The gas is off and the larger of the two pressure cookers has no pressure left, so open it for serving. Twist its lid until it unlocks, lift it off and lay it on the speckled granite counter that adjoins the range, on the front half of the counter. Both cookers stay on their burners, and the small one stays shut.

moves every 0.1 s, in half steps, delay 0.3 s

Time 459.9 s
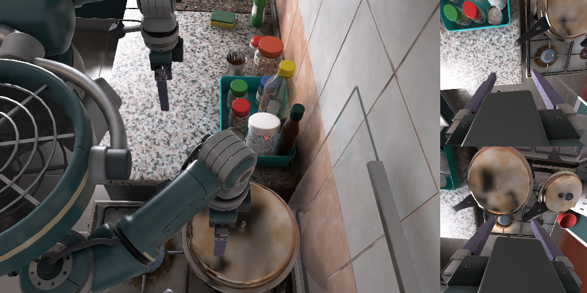C557 R508655308500600500501500400080e463607276 L478654385500600500501500400080e468617435

hold
R500504500 L500504500
R500518500e500518500 L500518500e500518500
R500534500e500534500 L500534500e500534500
R498550501e500548500 L500550500e500548500
R500556500e499550498 L500554500e499552502
R500552500e499548498 L500552500e499550502
R500544500e500542500 L500544500e500542500
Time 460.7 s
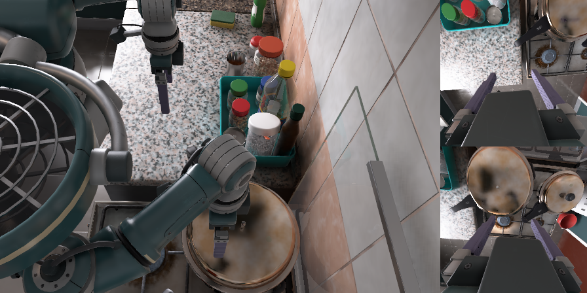C557 R508660308500600500501500400080e463613276 L478659385500600500501500400080e468623435

R500542500e500544500 L500544500e500544500
R500546500e500546500 L500546500e500546500
R500542500e500544500 L500542500e500544500
R500536500e501540502 L500534500e502538499
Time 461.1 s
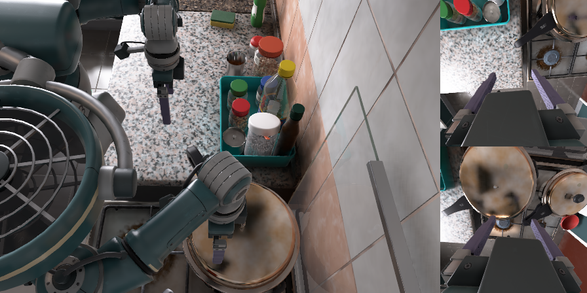C557 R508670308500600500501500400080e463622276 L478669385500600500501500400080e468632435

R500522500e501528502 L500522500e501526498
L500508500
hold
hold
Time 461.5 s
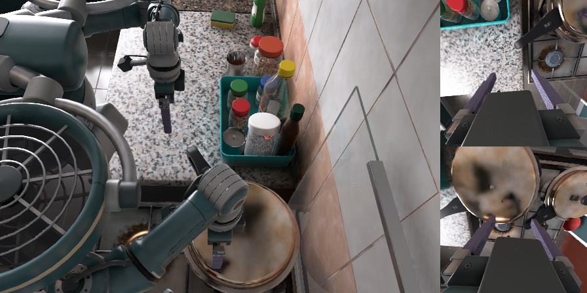C557 R508678308500600500501500400080e463630276 L478676385500600500501500400080e468640435

hold
hold
R495502504504500499495 L503504497500504500500
R490506509512500497482 L508506491501510502500e504494493
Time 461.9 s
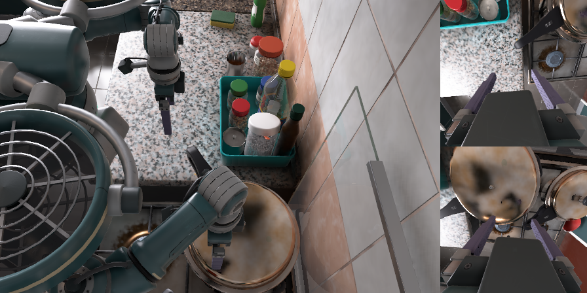C557 R508678308500600500501500400080e463630276 L478677385500600500501500400080e468640435

R480512518521502494500 L514512483501520504500e507484488
R474516526529502493468 L518516478503526503496e509482481
R468518532535502492500 L524522474503532503500e510480476
R465520535539502491463 L526524469504536505495e511482467
R463522536539502491500 L529524471502536506500e513484467
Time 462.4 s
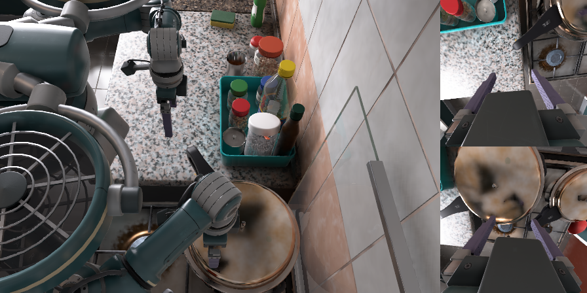C557 R505680310503600509500509400075e459633271 L480678383498600501492501400080e469638432

R463520536539502491466 L528522469501536504500e511484461
R463518536541502490500 L529524471501538504500e510486462
R462516534541502490473 L526524469503538503496e508488458
R464518534539502491500 L529524471503536503500e507492454
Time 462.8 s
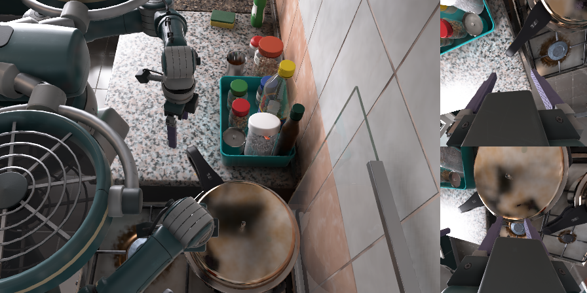C557 R498684317509594534500534406039e448638261 L486683377495600504469502405075e471635426

R464518534538504489484 L528522469503536503500
R464522534536510489500 L528522469501538504500
R462526532534516488500 L528524469502538506497
R460532533530520489500 L529524471504538505500
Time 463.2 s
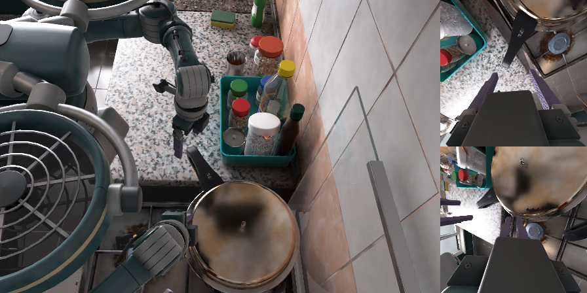C557 R491688324516580557502558418003e436641255 L491688372493599508446502416071e473633416

R461532530528524488500 L527524471503536503500
R470526526522522491500 L522518477502528501500
R477518519517516493500 L516514485501520502500
R483516513513514494500 L513510488500516500500
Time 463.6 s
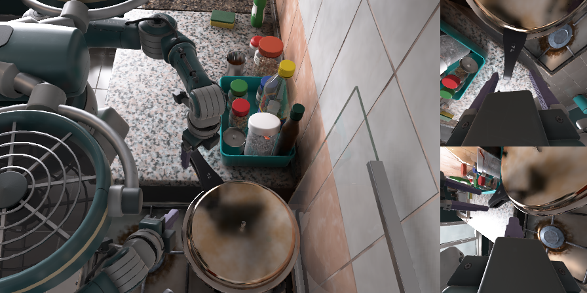C557 R483693330529564571499574433000e424640252 L497692366491599512426501433068e473635405

R483516513513512494500 L511508488500514500500
R485510513511508495500 L510506491502510499500
hold
R499500502
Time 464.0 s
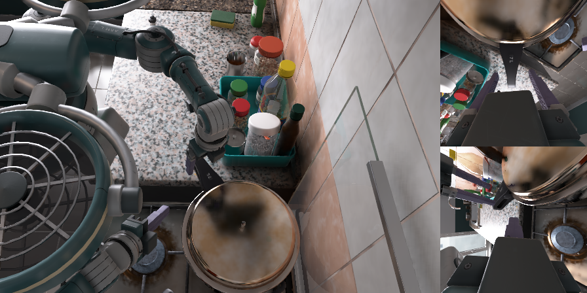C557 R478697334541554573495582442000e421640251 L500695363491599514417500444068e472636398

hold
hold
hold
Re500502500
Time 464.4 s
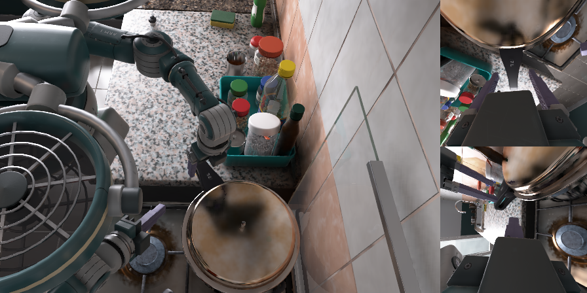C557 R477698335543551575495584446000e421641251 L501695362492599515415501447068e472636397

Re500502500
Re500500500
Re500500500
Re501500502
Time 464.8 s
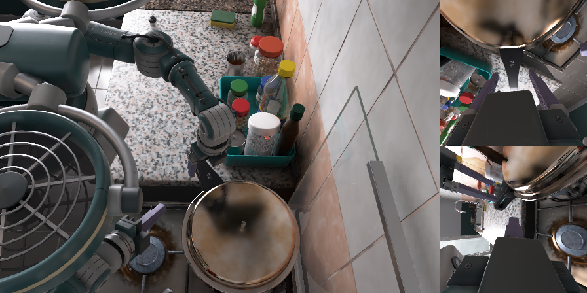C557 R477698335543551574495584445000e421641251 L501695362492599515415501447068e472636397

Re500500500
Re500500500
Re500502500
Re500500500
Re500500500
Re501500502
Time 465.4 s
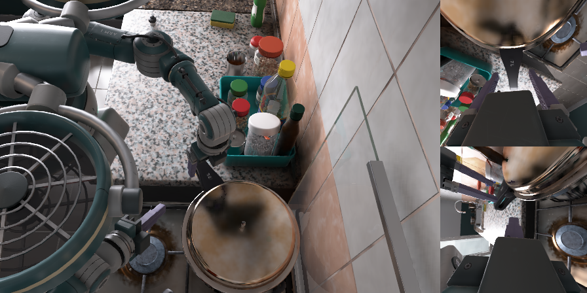C557 R477698335543551574495584445000e421641251 L501695362492599515415501447068e472636397

Re454556507
R498500501e441572511 L500500500500500500497
R486512510510508497500 L501504498501504502497
R473524521519518492500e494518500 L505506494501508502500e495500483
R465534529526526490500e482556510 L505504494
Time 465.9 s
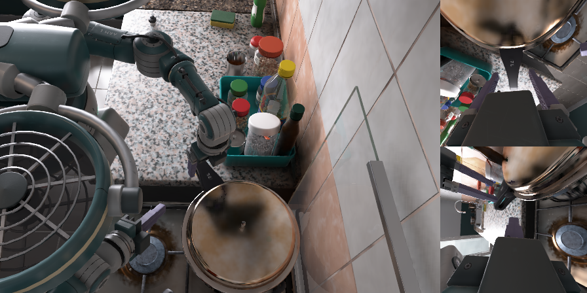C557 R477698335543551574495584445000e421641251 L501695362492599515415501447068e472636397

R475540528526538484500e338654565 L505498496
R491564526527542486500e359664565
R509568508533550484500e378652565
R531576485535558485500e405630566
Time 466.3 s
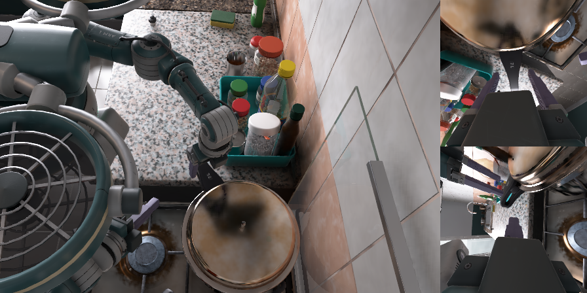C557 R472698342546537581498591459000e421647252 L502696361491598515414500450065e471636394

R540570486540552486500
R539544513537528485500
R545522526535514483500
R544524529533512484500
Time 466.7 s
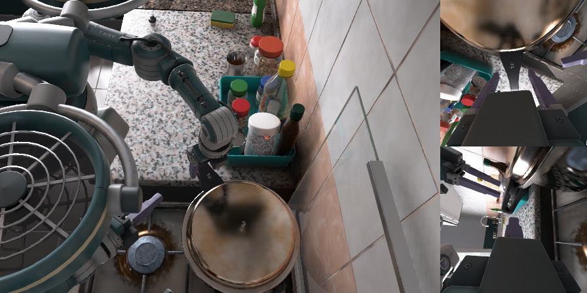C557 R475709345568514572499598481000e408670263 L502696361491598515414500450065e471636394

R541522527530510487500
R545518526524508489500
R547512524517506493500
R539508520
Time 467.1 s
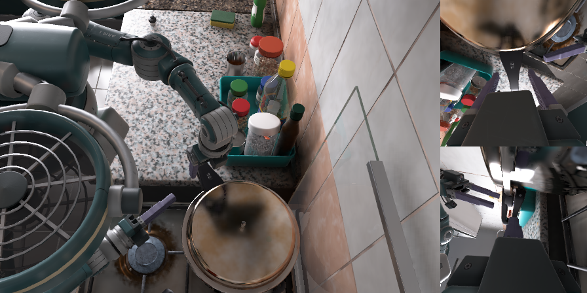C557 R484713350574490567510599504000e415683276 L502696361491598515414500450065e471636394

R529504514502502499500
R516502506
hold
hold
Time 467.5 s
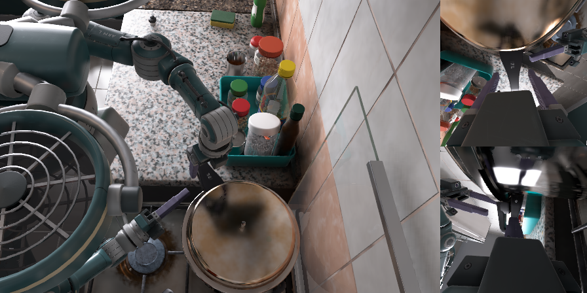C557 R491714355575482564514598512000e420688284 L502696361491598515414500450065e471636394

R500502500
hold
hold
R503500503 L500510500
R510500505 L502522499500502500493
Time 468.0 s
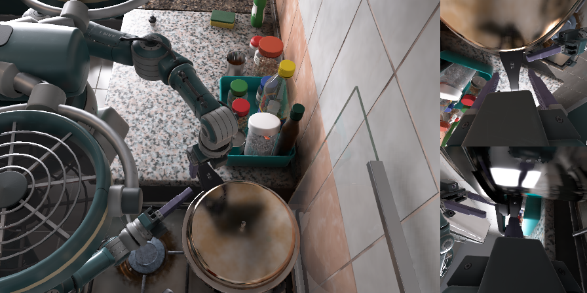C557 R492714355575482563514598511000e421688285 L502696361491598515414500450065e471636394

R517500509 L502538499
R522500512 L502546499500502500491
R520500513500502500500 L500542500
R515500510 L500530500500500500494
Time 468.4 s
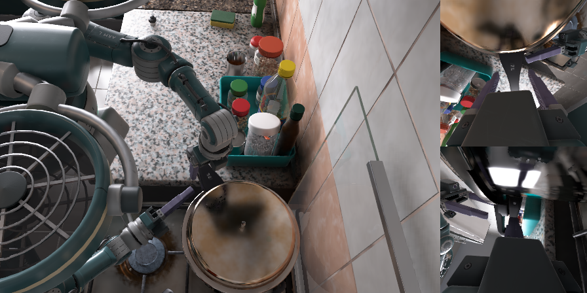C557 R494715356575482563514598511000e422689286 L502700361491598515413500450062e471638394

L492516494500494500500
L485506490500486500500
L474502483500480500500
L464500477499476502500
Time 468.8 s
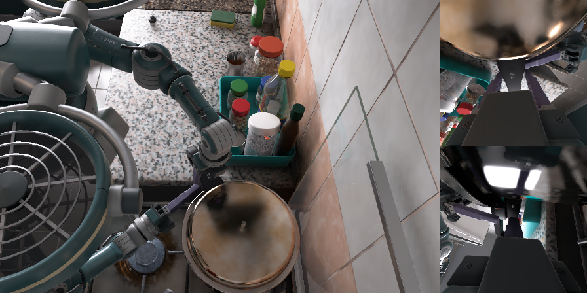C557 R497714358576482563514598511000e424689288 L502706361491598515414500449050e470642393

L458500471499472502500
L457500467499470502500
L458500462499468502500
L459500460497466503500
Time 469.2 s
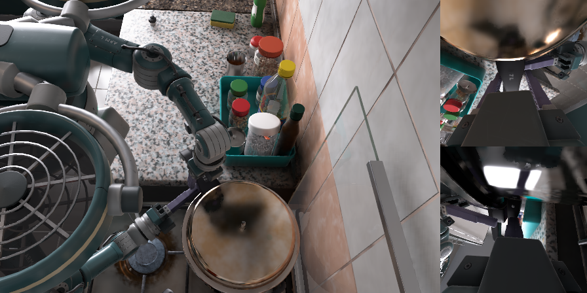C557 R497714358576482563514598511000e424689288 L497707357490598514423501436052e471642393

L462500457497466503500
L465500458498468501500
L469502459498472501500
L474502462498474501500
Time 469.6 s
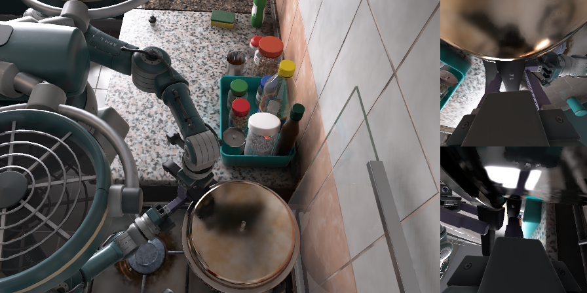C557 R497714358576482563514598511000e424689288 L490706350487598511439501421051e470643391

L482500468498476501500
L488500474498482501500
L493500483498490501500
L496500493
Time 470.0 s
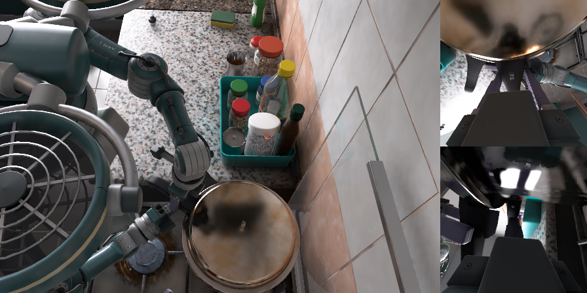C557 R497714358576482563514598511000e424689288 L485707343485599508455501411050e468644387

hold
L500500500500500500500
hold
hold
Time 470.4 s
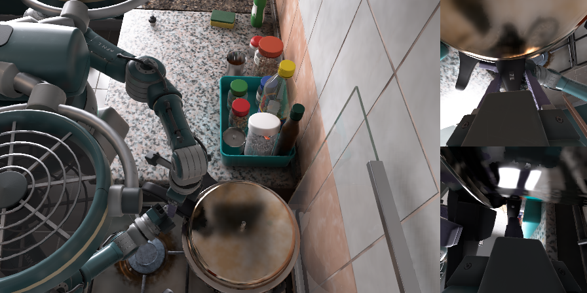C557 R497714358576482563514598511000e424689288 L484707341484599507459500409050e468644386

R494500495 L500488500500500500505
R487500491 L502472499499500498509
R476502482500498500500 L506448498496500495500
R467502472499494502500 L511434495495500489505e511460517
R456506459497490503500 L524438489492500481500e510456514
